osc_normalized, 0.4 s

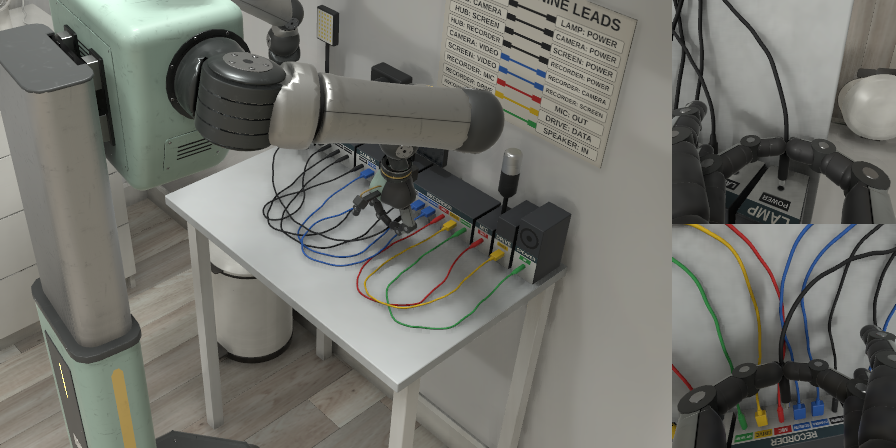R 506 -48 73, 8 13 -99, -11 99 12, 0, tips 0 -11 129, 23 77 146, 0 7 131, -23 77 146. L 557 395 33, -12 -34 -93, -13 94 -32, 0, tips 0 11 129, 23 -78 145, 0 -6 132, -23 -77 145. Base. Camera -417 -1118 1156, 47 64 -61, 82 -58 2

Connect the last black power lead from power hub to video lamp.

[0.000, 0.000, 0.000, 0.000, 0.000, 0.000, 0.99, 0.000, 0.000, 0.000, 0.000, 0.000, 0.000, 0.000, 0.000, 0.000, 0.000, 0.000, 0.000, 0.038, -0.002, -0.017, 0.000, 0.002, -0.016, 0.99, 0.000, 0.000, 0.000, 0.000, 0.000, 0.000, 0.000, 0.000, 0.000, 0.000, 0.000, 0.000, 0.000, 0.000, 0.000]
